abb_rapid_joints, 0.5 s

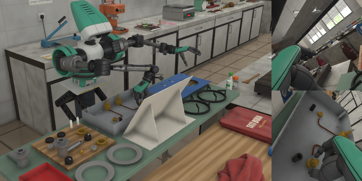R joints 105 -6 -104 66 95 -115 172, 484 26 42, 0 0 -100, -21 -98 0, 15, tips 16 26 125, 16 68 125, 7 43 71, -10 41 61, -22 40 55. L joints 120 101 -106 122 12 -49 78, 556 495 223, 64 30 -71, -64 -30 -71, 96, tips 15 12 123, 21 -106 124, 4 -106 125, -13 -107 122, -28 -104 102. Torso joints 189. Base. Camera 1584 -1305 872, -60 70 -40, 76 65 0
T_ROB_R: MoveAbsJ [105.4,-5.9,-103.9,65.6,94.7,-115.3,171.6], vmax, fine, tool0;
T_ROB_R: g_MoveTo 14.6;
T_ROB_R: Set_thumb [15.8,26.0,124.6];
T_ROB_R: Set_index [15.5,67.7,125.2];
T_ROB_R: Set_middle [6.6,43.4,70.8];
T_ROB_R: Set_ring [-10.0,40.9,60.8];
T_ROB_R: Set_little [-22.1,39.8,55.1];
T_ROB_L: MoveAbsJ [120.1,100.6,-106.3,122.2,12.3,-48.7,78.1], vmax, fine, tool0;
T_ROB_L: g_MoveTo 96.0;
T_ROB_L: Set_thumb [15.1,12.0,123.1];
T_ROB_L: Set_index [21.1,-105.7,124.2];
T_ROB_L: Set_middle [4.0,-106.2,125.3];
T_ROB_L: Set_ring [-12.5,-106.9,121.5];
T_ROB_L: Set_little [-28.1,-104.4,102.2];
Set_torso [189.1];
Set_base [0.0,0.0,0.0];

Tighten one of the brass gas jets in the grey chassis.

T_ROB_R: MoveAbsJ [111.0,1.6,-106.8,87.8,80.0,-104.8,146.2], vmax, fine, tool0;
T_ROB_R: Set_thumb [15.3,26.1,124.6];
T_ROB_R: Set_index [15.5,67.5,125.1];
T_ROB_R: Set_middle [6.6,43.6,73.6];
T_ROB_R: Set_ring [-9.9,39.4,65.6];
T_ROB_R: Set_little [-21.8,39.7,58.9];
T_ROB_L: MoveAbsJ [120.1,100.6,-106.3,122.3,12.3,-48.7,78.0], vmax, fine, tool0;
Set_base [-0.1,-0.1,0.0];
